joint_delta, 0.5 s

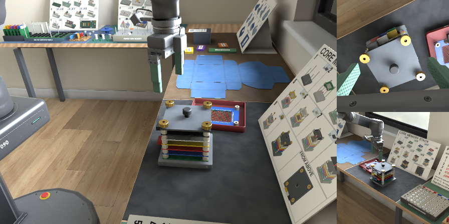R joints -17 41 75 0 64 29, 603 103 966, 1 1 -100, 21 98 1, 110. Torso joints 453. Base. Camera 789 -516 1241, -26 83 -50, 96 27 -4

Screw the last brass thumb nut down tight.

R510421581498505295500 B500500500
